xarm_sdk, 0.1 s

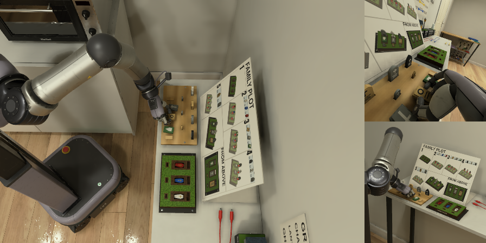R 425 -374 21, 36 -40 -84, -75 -66 0, 12, tips 14 22 91, 15 55 92, 6 37 56, -8 34 51. Base. Camera 65 -764 1065, 32 30 -90, 68 -74 0
arm.set_servo_cartesian([424.6, -374.3, 21.4, -179.7, -32.7, -48.8])
arm.set_gripper_position(123)
arm.move_thumb(14.1, 21.9, 91.0)
arm.move_index(14.5, 55.2, 91.9)
arm.move_middle(5.7, 37.0, 56.3)
arm.move_ring(-8.3, 33.8, 50.6)
base.move(0.0, 0.0, 0.0)

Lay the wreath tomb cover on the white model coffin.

arm.set_servo_cartesian([404.8, -397.2, 37.6, -179.4, -32.1, -48.9])
arm.set_gripper_position(0)
arm.move_thumb(14.5, 29.0, 88.5)
arm.move_index(15.6, 48.6, 89.4)
arm.move_middle(5.7, 37.0, 54.3)
arm.move_ring(-8.3, 33.8, 49.5)
base.move(0.0, 0.1, 0.0)
